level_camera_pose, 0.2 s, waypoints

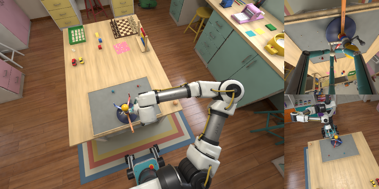R -51 782 274, -25 86 44, -89 -39 25, 18, tips 0 -13 199, 15 9 199, -13 9 200. Base. Camera 927, 0 91 42, 100 0 0
R487696318475586544411461525018t500500500i500500500m500500500 B500500500

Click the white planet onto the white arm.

R487695318475586544411461526021t500498500i501501500m499501500
